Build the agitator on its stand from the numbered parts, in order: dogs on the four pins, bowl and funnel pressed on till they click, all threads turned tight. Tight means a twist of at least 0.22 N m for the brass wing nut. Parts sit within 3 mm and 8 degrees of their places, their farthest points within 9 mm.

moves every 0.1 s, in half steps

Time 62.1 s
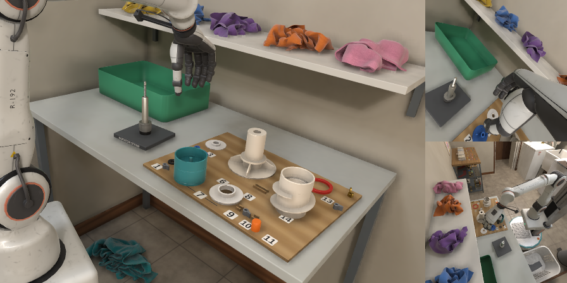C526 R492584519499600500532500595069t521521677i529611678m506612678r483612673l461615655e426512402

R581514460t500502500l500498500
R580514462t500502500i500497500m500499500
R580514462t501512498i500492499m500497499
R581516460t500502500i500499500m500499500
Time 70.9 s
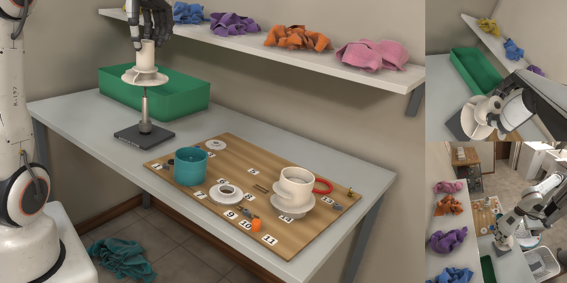C526 R456558535500600500532500595047t522534676i530602678m505603678r482597673l461601655e421511403

hold
hold
hold
R499512497
R498530499
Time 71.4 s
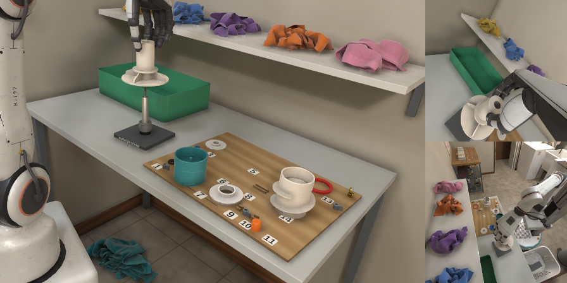C526 R456559535500600500532500595047t522534676i530602678m505603678r482597673l461601655e421511403

R499550497
R501558498
R501550496t500521495m501491498
R501534498
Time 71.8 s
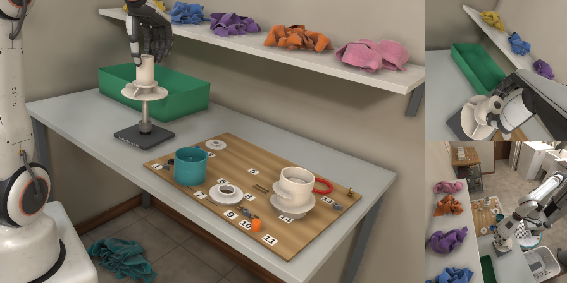C526 R456571535500600500532500595047t522534676i530602678m505603678r482597673l461601655e421511402

R500524496
R500526496
R501528498
R501530498
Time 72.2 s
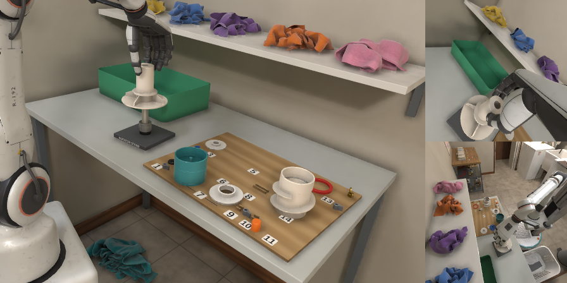C526 R456578535500600500532500595047t521534676i530602678m506603678r482597673l461601655e421511402

R499528497
R499526497
R501536498
R501550498
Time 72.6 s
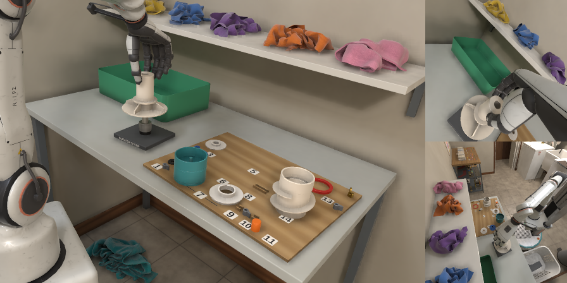C526 R456585535500600500532500595047t521534676i530602678m506603678r482597673l461601655e421511402

R501552496
R500542496
R499528497
R499522497
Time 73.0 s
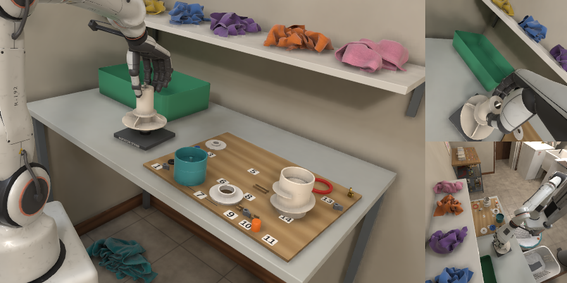C526 R456595534500600500532500595047t521534676i530602678m506603678r482597673l461601655e421511404

R501524498
R501532496
R501526498
R501516498
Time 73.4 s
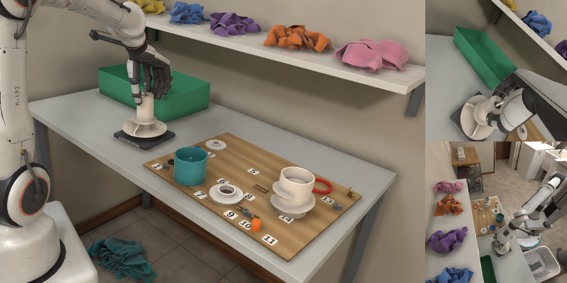C526 R456603535500600500532500595047t521534676i530602678m506603678r482597673l461601655e422512405

hold
hold
hold
R499498497502504501500t501516497i499490498m501493498
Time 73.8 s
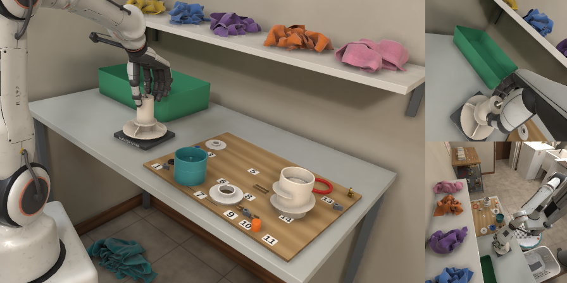C526 R456603535500600500532500595047t521534676i530602678m506603678r482597673l461601655e422512405

R499498497502510501500t500505499i500497499m500498499
R501496498500512500500t500499500i500501500m500501500r500501500l500501500
R501498498500510500500t500499500i500501500m500501500r500502500l500502500
Rt500499500i500502500m500502500r500503500l500503500
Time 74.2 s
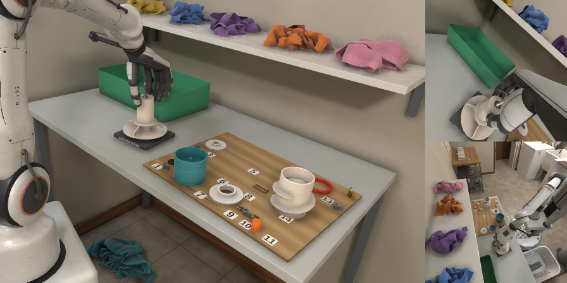C526 R456603535500600501539499592051t521532676i530603678m506604678r482598673l460601655e422512405

Rt500498500i500502500m500502500r500503500l500503500
Rt500494500i500505500m500505500r500506500l500506500
Ri500504500m500503500r500508500l500508500
Ri500502500m500501500
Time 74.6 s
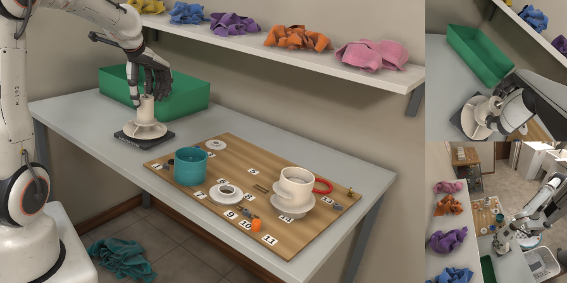C526 R456603535500600501539499592060t521527676i530608678m506609678r482605673l460608655e422512405

hold
R501492498t501495501i500504500m500504500r500506500l501505500
R499480497t501492501i500507500m500507500r500508500l501508500
R507466494t500493500
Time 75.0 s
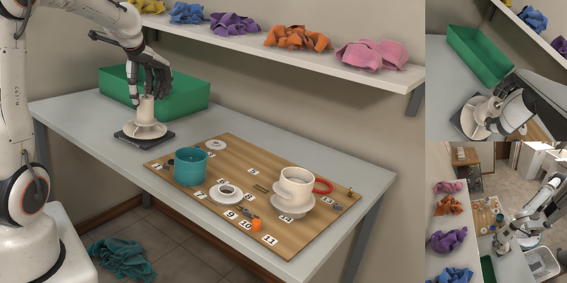C526 R456602535500600501539499592069t521522677i530612678m505613678r482613673l461616655e421512404

R522456487l500503500
R550464476
R578484463
R596504455
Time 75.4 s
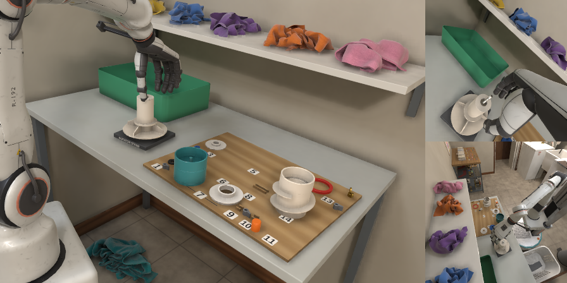C526 R466595530500600501539499592076t521518677i530615678m506615678r482616673l461619655e422511401

R600514454498500499500
R599518454498498499500
R597518453
R597518453
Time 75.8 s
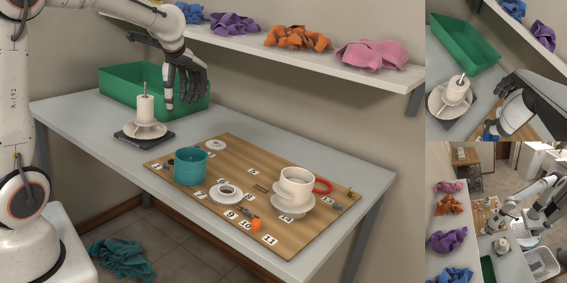C526 R487599520499600501538500593076t521518677i530615678m506615678r482616673l461619655e425512402

R599518454499498497500
R599520454
R599518452
R597520453
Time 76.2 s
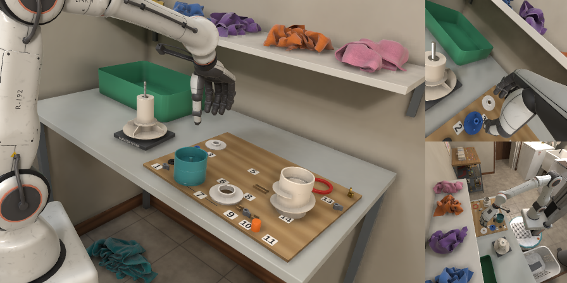C526 R509603510499600500537500593076t521518677i530615678m506615678r482616673l461619655e432513406

R597520453501498498500
R597520453
R597518453
R596518455498500499500
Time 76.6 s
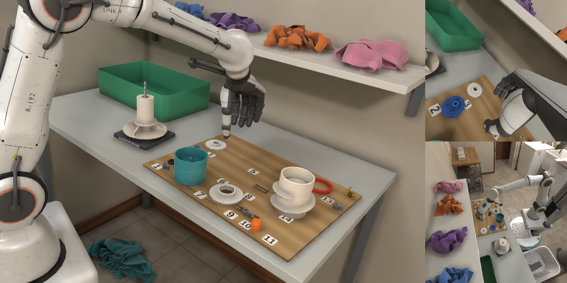C526 R530608500499600501536499593076t521518677i530615678m506615678r482616673l461619655e443516409

R597520453499498497500
R597520453
R597518453
R596518455499498497500
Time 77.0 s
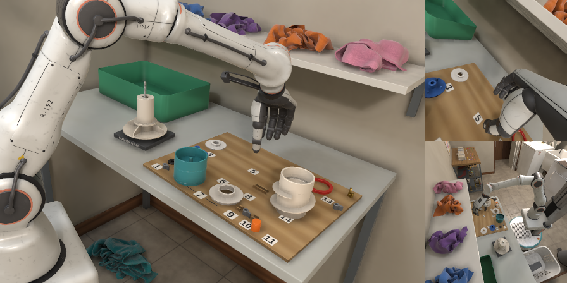C526 R552613491499600501534500594076t521518677i530615678m506615678r482616673l461619655e457522411

R596520455
R596522455
R597522453500500500500
R593522456501498498500
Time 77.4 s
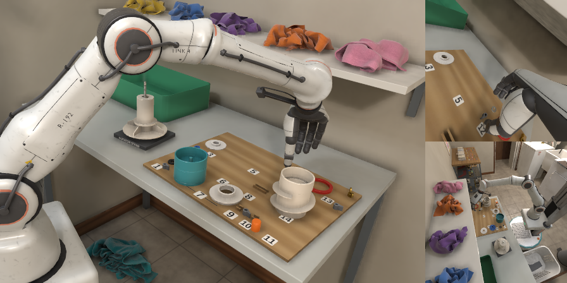C526 R573617481499600500533500594076t521518677i530615678m506615678r482616673l461619655e473533412

R591526457
R575526464
R555524474
R532518484
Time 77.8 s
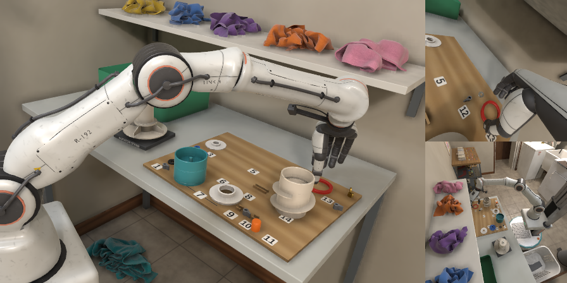C526 R590624473499600500532500595076t521518677i530615678m506615678r482616673l461619655e486546411

R514514492
R503508499
hold
hold
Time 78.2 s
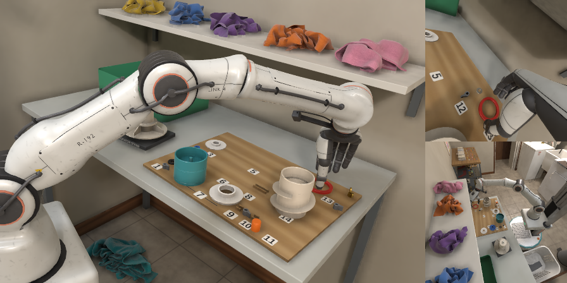C526 R592626472500600500532500595076t521518677i530615678m506615678r482616673l461619655e488548410

hold
hold
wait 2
R496498500
hold
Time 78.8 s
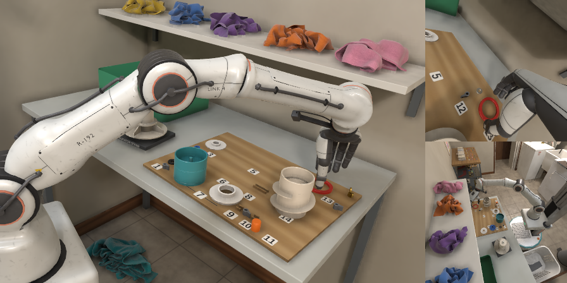C526 R592626472500600500532500595076t521518677i530615678m506615678r482616673l461619655e487547411

hold
hold
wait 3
R500506500499500502500
R500514500
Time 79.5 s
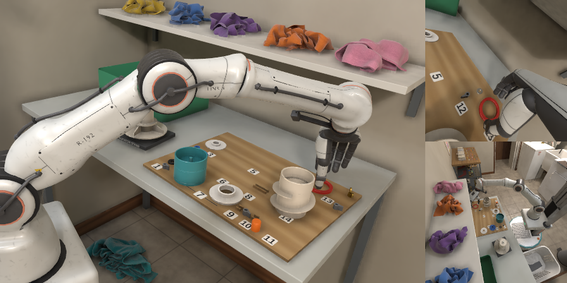C526 R592626472500600500532500595076t521518677i530615678m506615678r482616673l461619655e488548411

R500520500
R498516499
R498512499
R498508499
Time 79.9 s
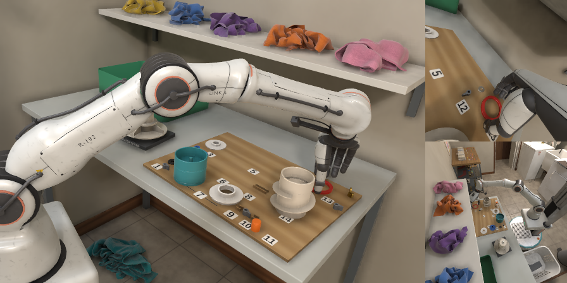C526 R592630472499600500532500595076t521518677i530615678m506615678r482616673l461619655e488549411

hold
hold
hold
Rt500507500i500494500m500494500r500494500l500495500
Rt500512500i500489500m500488500r500489500l500490500
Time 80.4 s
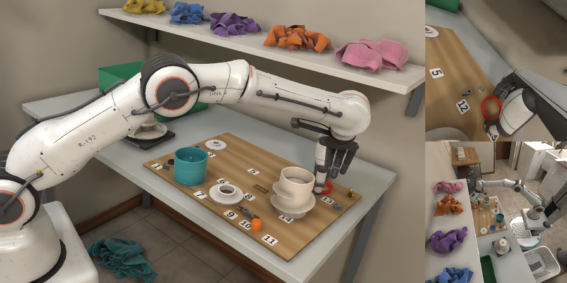C526 R592631472499600500532500595073t521519677i530613678m506614678r482614673l461617655e488549411

Rt500512500i500488500m500487500r500488500l500489500
Rt500510500i500488500m500488500r500488500l500489500
Rt500508500i500495500m500499499r500494500l500496500
Rt500499500i500499500m500498499r500495500l500495500
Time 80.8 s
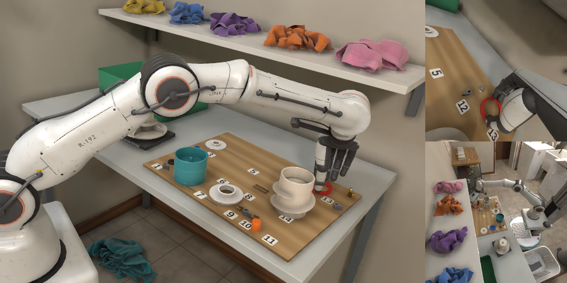C526 R592631472499600500532500595051t521529677i530599678m505603679r482600673l461604655e488549411

Rt501503499i500499500m500497499r500496500l500495500
Rt501507498i500496499m500494499r500497500
Rt501511498i500495499
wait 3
R498494499
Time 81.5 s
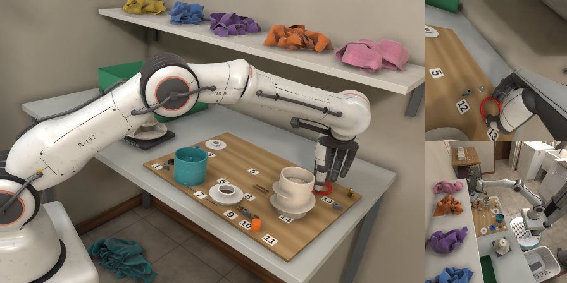C526 R592631472499600500532500595050t521529677i530599678m505603679r482596673l461599655e488549411

R497490501
R495482502
R485474505
R465464515
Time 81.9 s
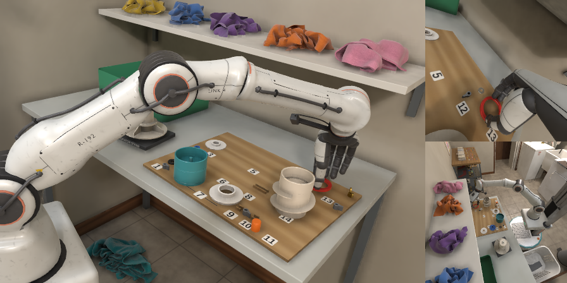C526 R591628473499600500532500595050t521530677i530599678m505602678r482596673l461599655e487547411

R441458525
R423456535
R410456541
R407458542
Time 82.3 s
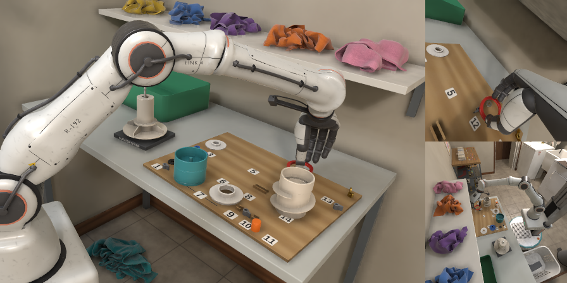C526 R576619480500600500533500595050t521530677i530599678m505602678r482596673l461599655e474534412

R405458543
R405460542
R405462542
R407462542
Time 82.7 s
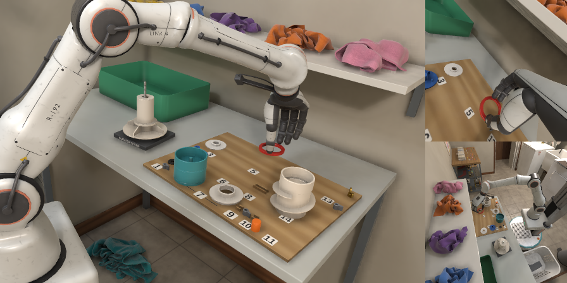C526 R555611490500600500533500595050t521530677i530599678m505602678r482596673l461599655e459523411

R407462542
R405462543
R405460543
R405460542
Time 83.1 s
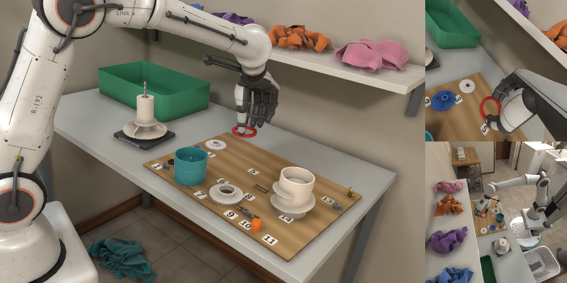C526 R535603500500600500533500595050t521530677i530599678m505602678r482596673l461599655e445517409

R405462542
R407462542
R407462542
R405462542
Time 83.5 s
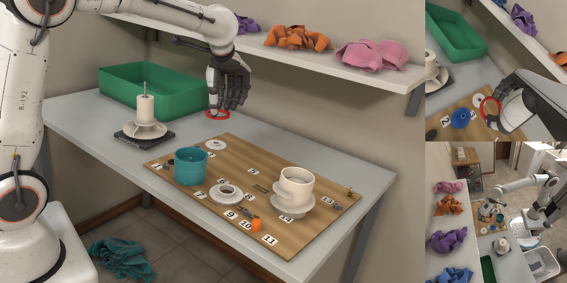C526 R514595509500600499533500595050t521530677i530599678m505602678r482596673l461599655e434513406

R405462542
R408460540
R408462540
R405462542
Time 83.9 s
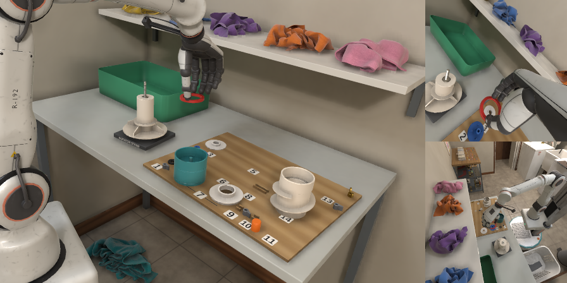C526 R493587519500600499533501594050t521530677i530599678m505602678r482596673l461599655e426512403

R405464542
R405466542
R405468542
R410472541
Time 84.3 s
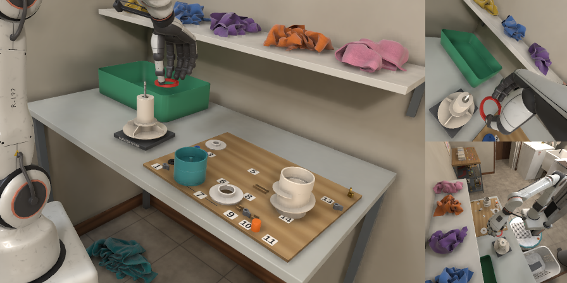C526 R473579529501600499533501594050t521530677i530599678m505602678r482596673l461599655e423511402

R413482538
R431496530
R452508519501498503500
R476514508
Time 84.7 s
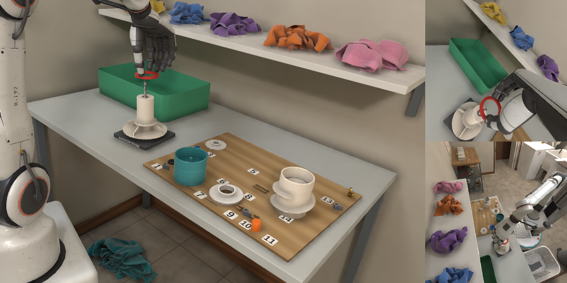C526 R457578536500600499532501595050t521530677i530599678m505602678r482596673l461599655e422511404

R493512502
R501506498
hold
hold
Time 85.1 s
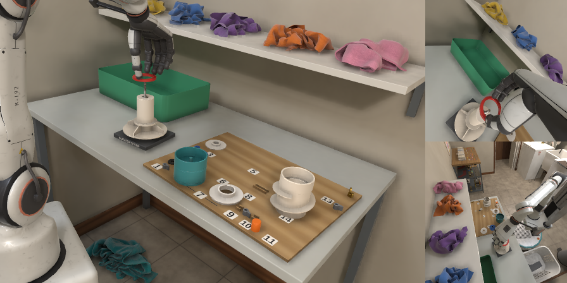C526 R456580536499600499532501595050t521530677i530599678m505602678r482596673l461599655e422512404

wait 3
R501498496
hold
R501498496
hold
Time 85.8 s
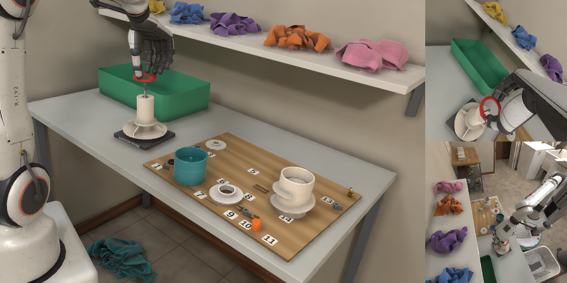C526 R457580536499600500532501595050t521530677i530599678m505602678r482596673l461599655e422512404

hold
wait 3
R501512496
R504528495
R504546495501500503500
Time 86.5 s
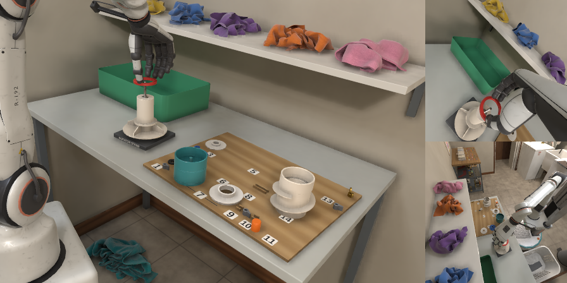C526 R457585536499600500532501595050t521530677i530599678m505602678r482596673l461599655e422512404

R503554497
R501550496501500503500
R501538498
R501526496502502501500
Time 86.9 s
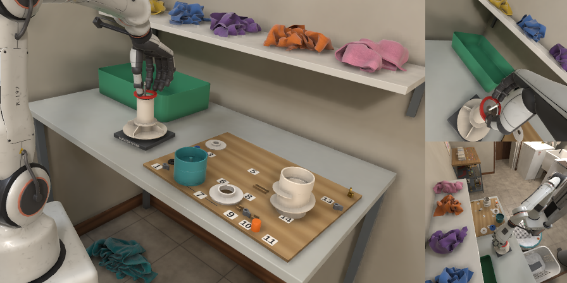C526 R457595536497600500532501595050t521530677i530599678m505602678r482596673l461599655e422512405

R501522496
R499530497
R501544498
R501556498
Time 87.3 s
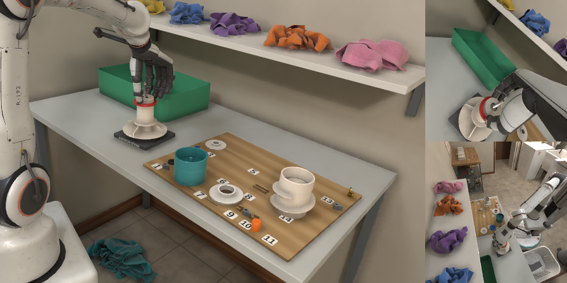C526 R457602536498600501532500595051t522528676i530599678m505602678r482596673l461599655e423512406

R501570498
R501566498
R503550499
R503534499
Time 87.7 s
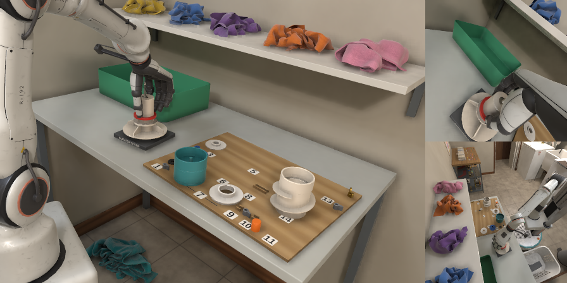C526 R457613536497600500532501595051t522528676i530599678m505602678r482596673l461599655e424513409

R503522499
R503512499
hold
hold
R501498498
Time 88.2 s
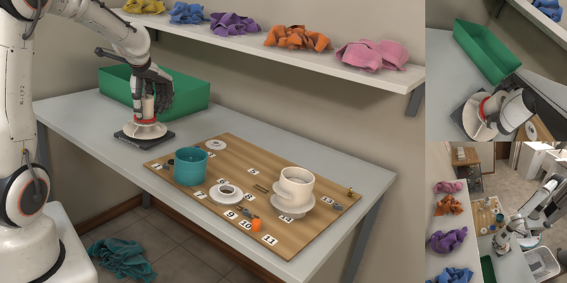C526 R457615536497600501533500595051t522528676i530599678m505602678r482596673l461599655e424513410

R501486498
R503470499
R503456499
R503450499
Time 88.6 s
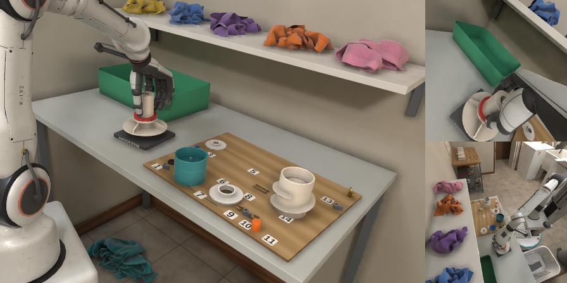C526 R457610535497600500533501595051t522529677i530599678m505602678r482596673l461599655e423512408

R502448501
R503448499
R501450498
R501452498t499512498
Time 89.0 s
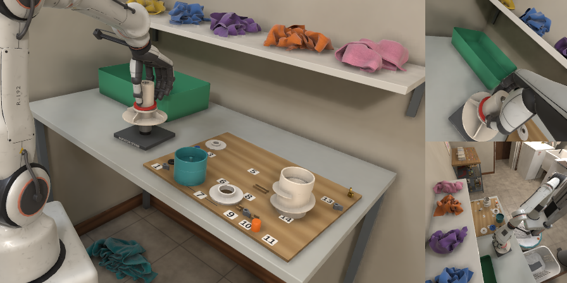C526 R457601535498600500533500595050t522529677i530599678m505602678r482596673l461599655e422512406

R502450501
R502448501t499514498i499492498m501496499r500497500l500497500
R503448499t501513498
R501450498t501513498
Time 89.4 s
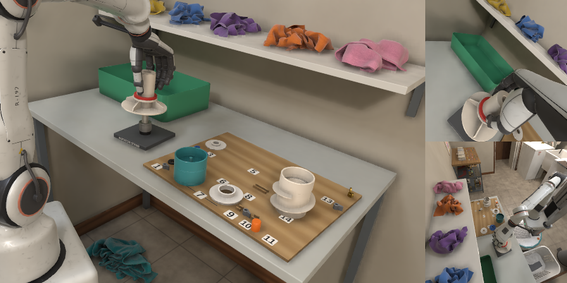C526 R457592536497600500533500595048t520530677i530600678m506599678r482594673l461597655e422512404

R501452498
R499454497m500496499
R499458497
R501466498
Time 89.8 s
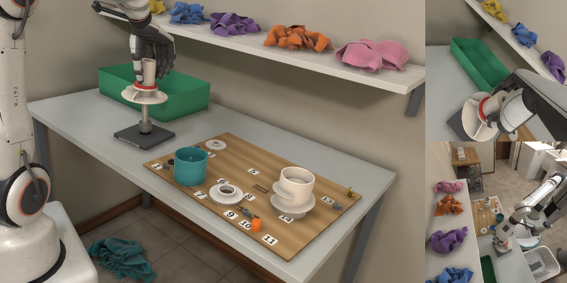C526 R457582536498600501533500595048t520530677i530600678m506599678r482593673l461596655e422511403

R501480498
hold
hold
hold
hold
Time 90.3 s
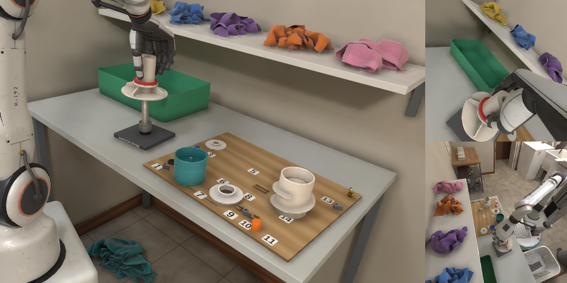C526 R457580536498600500533500595048t520530677i530600678m506599678r482593673l461596655e422511403

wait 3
R500502496501500498500
R498508495501500496500t502513498
R496512494501500496500
R495512496504500495500
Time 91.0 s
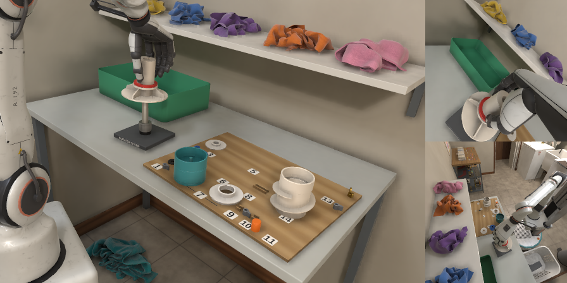C526 R457582535500600501533499595048t521530677i530600678m506599678r482593673l461596655e421511402

R493514495504500495500
R496514494502500494500
R498514495
R500514496501500498500
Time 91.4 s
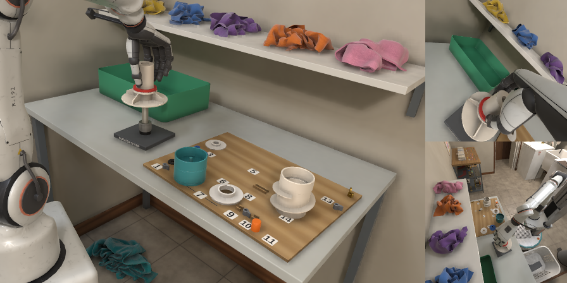C526 R456586535503600503533496594048t521530677i530600678m506599678r482593673l461596655e421511401

R499514497
R501514498501500498500
R501514498
R499516497
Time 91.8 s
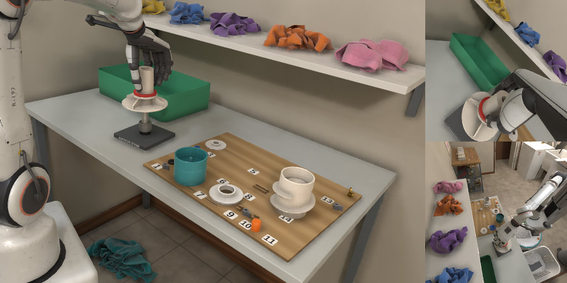C526 R456590535504600503532496594048t521530677i530600678m506599678r482593673l461596655e421511401

R499518497
R501524498
R501536496
R501544498
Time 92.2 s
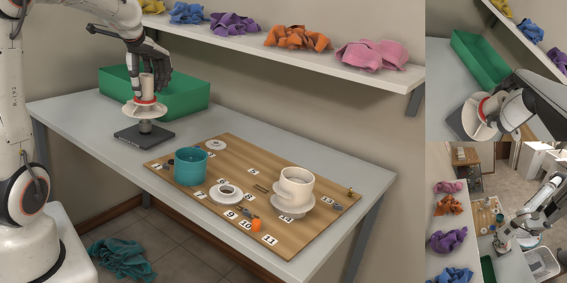C526 R456597535504600503532496595048t521530677i530600678m506599678r482593673l461596655e421511402

R499544497
R499536497
R501526496
R501520498
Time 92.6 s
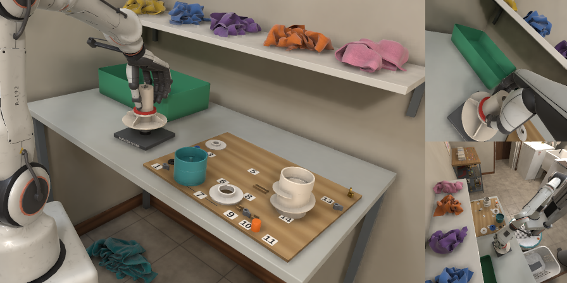C526 R456606535504600503532496595048t521530677i530600678m506599678r482593673l461596655e422512404

R499526497
R499532497
R501526498
R501514498
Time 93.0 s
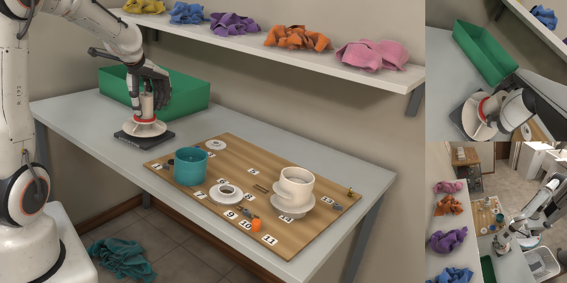C526 R456612535504600503532496595048t521530677i530600678m506599678r482593673l461596655e422512407

hold
hold
hold
hold
